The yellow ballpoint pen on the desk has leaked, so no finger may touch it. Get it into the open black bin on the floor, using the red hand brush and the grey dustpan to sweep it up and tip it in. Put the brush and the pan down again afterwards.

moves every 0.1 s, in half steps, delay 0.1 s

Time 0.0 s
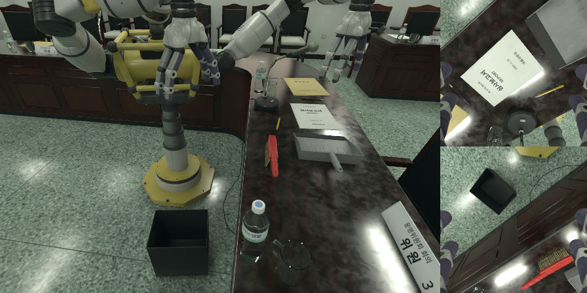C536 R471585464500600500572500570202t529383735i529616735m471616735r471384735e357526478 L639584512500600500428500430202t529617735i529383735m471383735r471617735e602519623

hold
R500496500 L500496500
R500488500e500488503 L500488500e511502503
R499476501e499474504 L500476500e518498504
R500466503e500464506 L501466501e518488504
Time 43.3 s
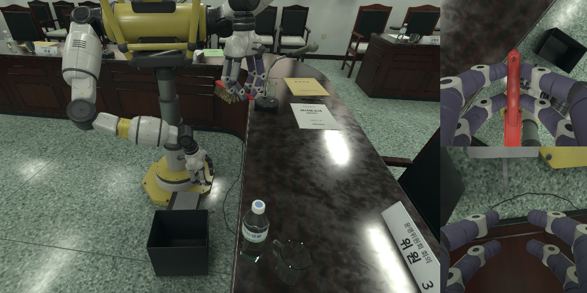C536 R479744502527596509517486597046t529464735i529536734m471535735r471464734e344628484 L524596477506600493416501446016t530520734i529479734m471479734r471520734e598468560

L475478517503464503500e501504496
L472476517503464503500e499500496
L475478517504464501500e500500492
L473476516504464501500e501502490
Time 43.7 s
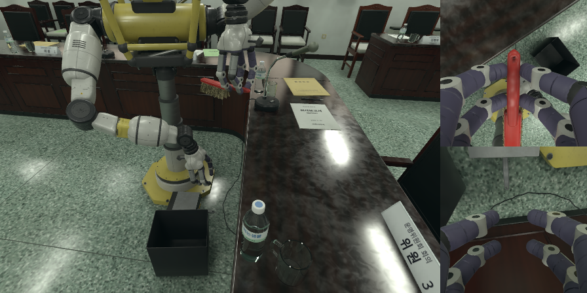C536 R479744502528596508517486598046t529464735i529536734m471535735r471464734e344628484 L519592482507600495435501424016t530520734i529479734m471479734r471520734e596467559

L473478516503462503500e493494496
L475478517503464503500e490490499
L472476517501464501500e499502493
L473476516501464501500e500502492
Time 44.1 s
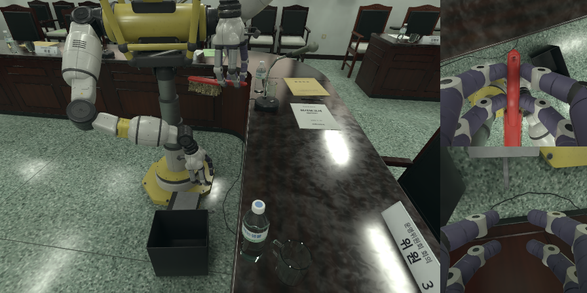C536 R479744502528596508517486598046t529464735i529536734m471535735r471464734e344628484 L513587485508600497459501409016t530520734i529479734m471479734r471520734e594465558

L478482517504466501500e503502491
L480482514503472503500e508512491
L485486510503478503500e507508496
L489490506503484503500
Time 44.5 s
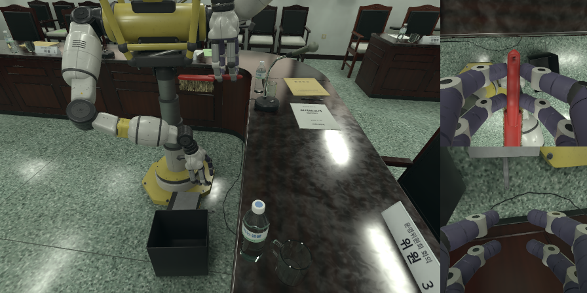C536 R479744502528596508517486598046t529464735i529536734m471535735r471464734e344628484 L508582489509600499484500401016t530520734i529479734m471479734r471520734e593465555

L492492503503490503500
L496496501
hold
hold
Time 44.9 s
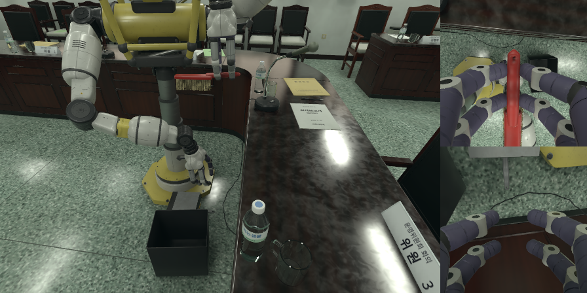C536 R479744502528596508517486598046t529464735i529536734m471535735r471464734e344628484 L506581490508600501493501400016t530520734i529479734m471479734r471520734e591464555

hold
L500498500500500503500
R500506500e494520511 L500506500e495492514
R500518500e490546524 L500516500e478482526
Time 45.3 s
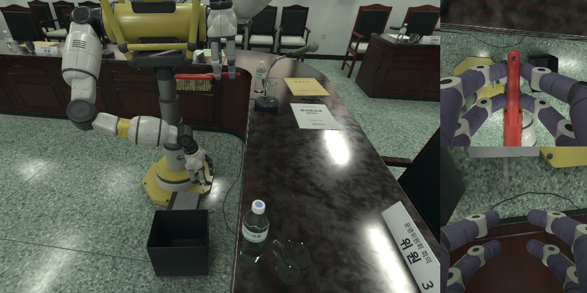C536 R479744502528596508517486598046t529464735i529536734m471535735r471464734e344628484 L506581490508600501493502400016t530520734i529479734m471479734r471520734e592464555

R499532501e489566528 L499528501497500503500e471490527
R500544500e489572528 L500540500e471500524
R501554501e492576531 L501550501e469508517
R501548501e493568524 L499544501e476516513
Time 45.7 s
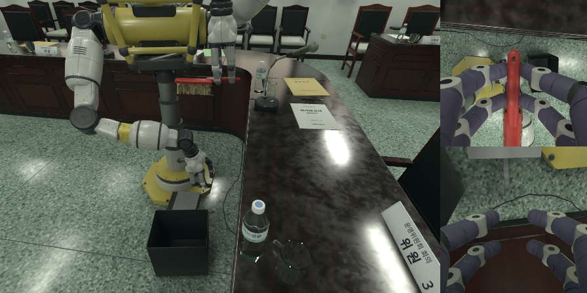C536 R479750501527596509517486597046t529464735i529536734m471535735r471464734e342640489 L506587490507600500493501400016t530520734i529479734m471479734r471520734e586461559

R499540501e493560518 L500538500e483522512
R501538499e495554514 L500538500e486524509
R500540503e496554513 L500536500e489526509
R500540500e496554513 L500536500e489526509
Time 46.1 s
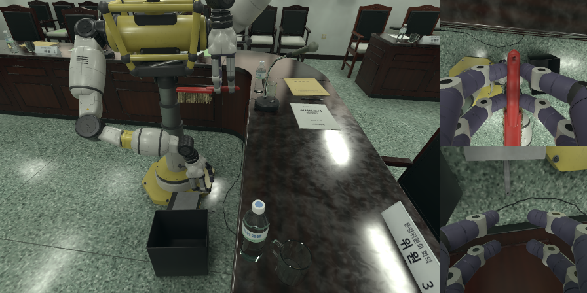C536 R479759502528596509517486597046t529464735i529536734m471535735r471464734e341654494 L506596490507600500493501400016t530520734i529479734m471479734r471520734e581465561

R500536500e496550510 L500534500e490528507
R500538503e497552511 L500536500e489528506
R501536501e497552511 L501534501e490530507
R501540501e499554513 L500538503e492532506
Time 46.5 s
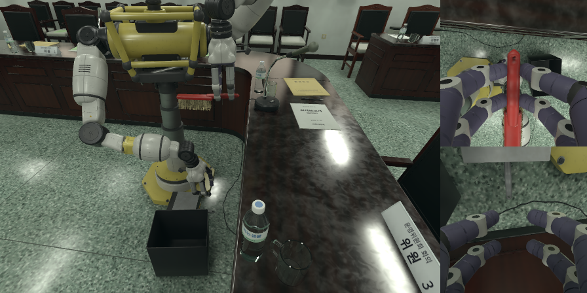C536 R479769502528596509517486597046t529464735i529536734m471535735r471464734e340665496 L506605490507600500493501400016t530520734i529479734m471479734r471520734e577470563

R500540500500500500500e497552511 L500538500e494534503
R500540500e496554513 L500538500e497538500
R500538500e497554514 L500536500e501540501
R501538501e497556514 L500536500e503542500
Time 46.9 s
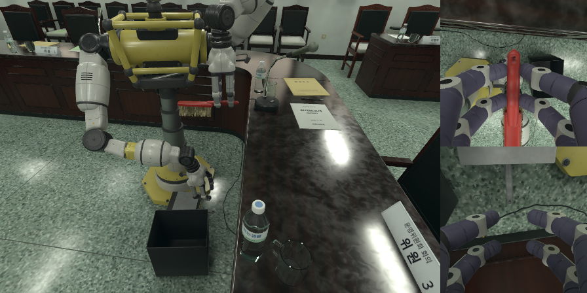C536 R479777502528596509517486597046t529464735i529536734m471535735r471464734e340676499 L506614490507600500493501400016t530520734i529479734m471479734r471520734e575477564

R501532499e497556514 L500530500e506542503
R500522500e496550513 L500520500e507538507
R500510500e496532513 Le506522506
Re500512508
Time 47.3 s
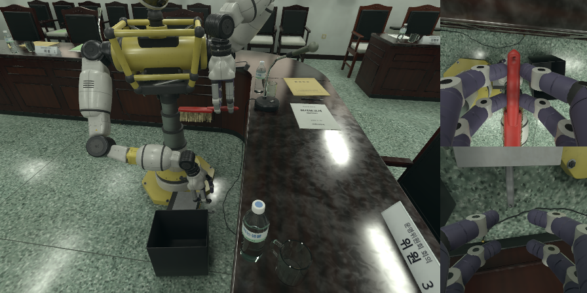C536 R479784502528596509517485597046t529464735i529536734m471535735r471464734e339687502 L506621490507600500493501400016t530520734i529479734m471479734r471520734e576485565

Lt500482493i501528487m501526489r501473488
R500502500
hold
hold
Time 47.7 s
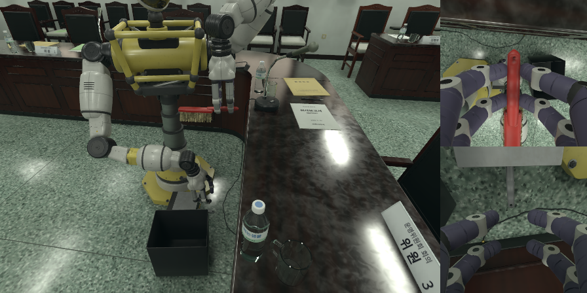C536 R479784502528596509517486597046t529464735i529536734m471535735r471464734e339689503 L506621490507600500493500400016t530520734i529479734m471479734r471520734e576486565

R501510501
R504524501
R509544503
R510562504
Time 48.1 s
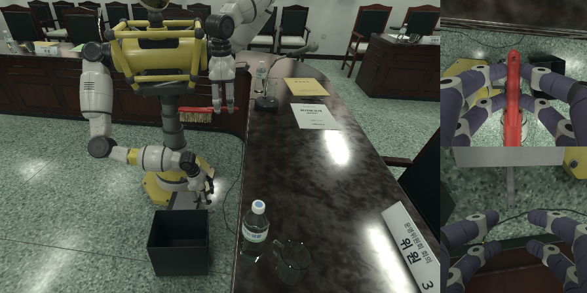C536 R480786502528596509517486597046t529464735i529536734m471535735r471464734e340689504 L506621490507600500493500400016t530520734i529479734m471479734r471520734e576485565

R511580506499502499500
R514592505
R514586505
R511574506
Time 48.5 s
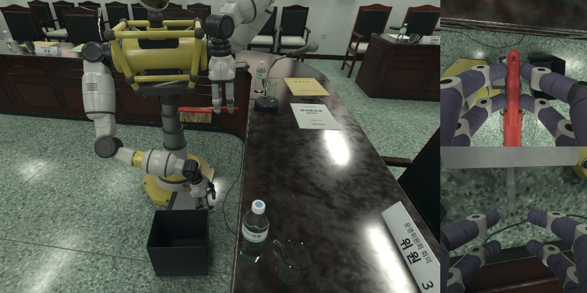C536 R482800502527596510518485597046t529464735i529536734m471535735r471464734e347692509 L506621490507600500493500400016t530520734i529479734m471479734r471520734e576485565

R507552504
R506534503
R501518501
R500506500
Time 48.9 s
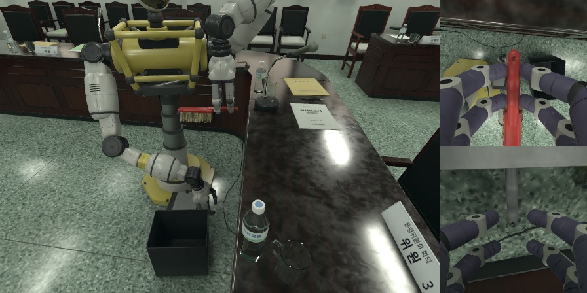C536 R485815503528596510518485597046t529464735i529536734m471535735r471464734e352694514 L506621490507600500493500400016t530520734i529479734m471479734r471520734e576485565

hold
hold
R503508500
R510516501
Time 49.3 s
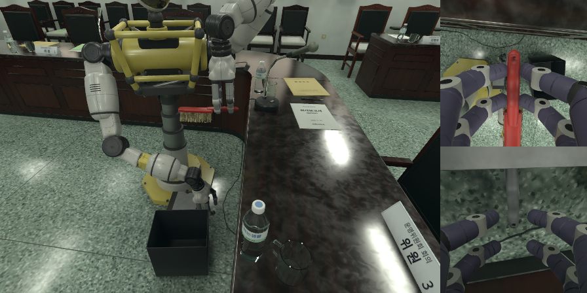C536 R485815503528596509518486597046t529464735i529536734m471535735r471464734e352695515 L506621490507600500493500400016t530520734i529479734m471479734r471520734e576486565

R517528503
R521534501
R518536501
R513530501
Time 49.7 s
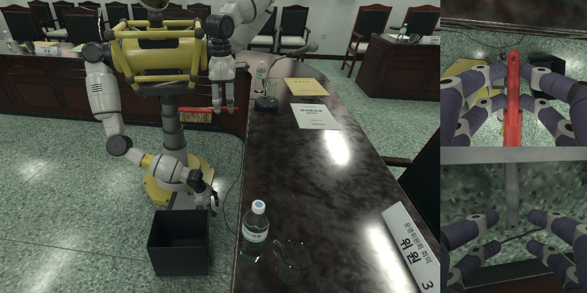C536 R488821503528596509518485597046t529464735i529536734m471535735r471464734e358695517 L506621490507600500493500400016t530520734i529479734m471479734r471520734e576485565

R507520501
R504512501
hold
hold
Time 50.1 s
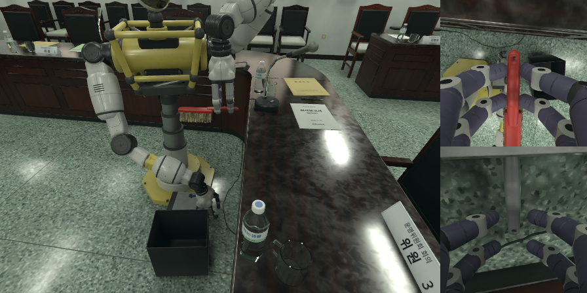C536 R491826504528596509518486597046t529464735i529536734m471535735r471464734e363695519 L506621490507600500493500400016t530520734i529479734m471479734r471520734e576485565

hold
R500502500t500505500i500495500m500495500r500505500
hold
Rt500505500i500495500m500495500
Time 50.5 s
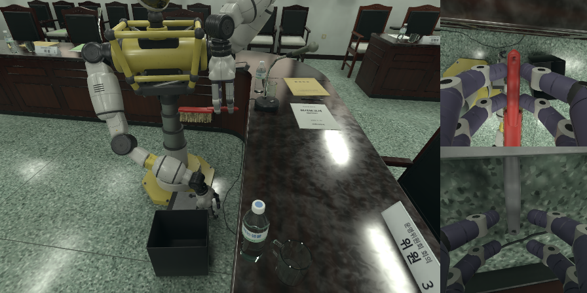C536 R490826504528596508518486597043t529466735i529535734m471534735r471465734e363695520 L506621490507600500493500400016t530520734i529479734m471479734r471520734e576486565

Rt500505500i500495500m500495500r500504500
Rt500505500i500495500m500495500r500504500
Rt500505500i500495500m500495500r500504500
Rt500505500i500495500m500495500r500504500
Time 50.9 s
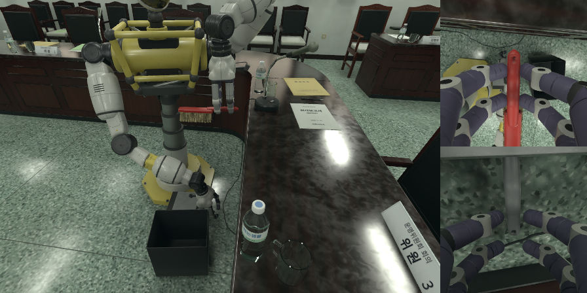C536 R491826504528596508518486597029t529473735i529528734m471528735r471471734e363695520 L506621490507600500493500400016t530520734i529479734m471479734r471520734e576486565

Rt500505500i500495500m500495500r500504500
Rt500505500i500495500m500495500r500504500
Rt501500500i500499500m500495500r500504500
Rt500499500m500495500r500504500
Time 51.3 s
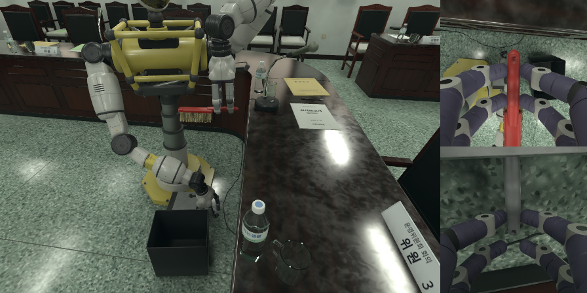C536 R490826504528596508518486597019t529478735i529523735m471522735r471476734e363695520 L506621490507600500493500400016t530520734i529479734m471479734r471520734e576486565

Rm500495500r500504501
Rm500495500r500504501
Rm500494500r500505500
Rm500494500r500507500
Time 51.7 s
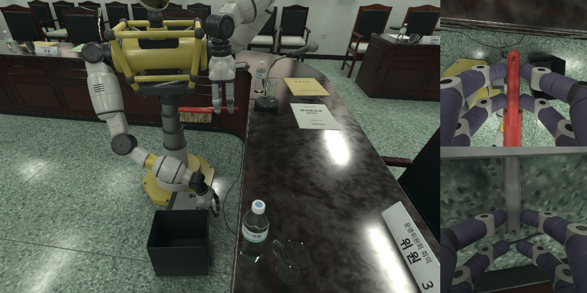C536 R490826504528596508518486597021t529477735i529523735m471516735r471480735e363695520 L506621490507600500493500400016t530520734i529479734m471479734r471520734e576486565

Rm500495500r500506500
Rr500506500
Rt500505498i500494498m500495497r500506497
Rt500512495i500483493m500484492r500515492
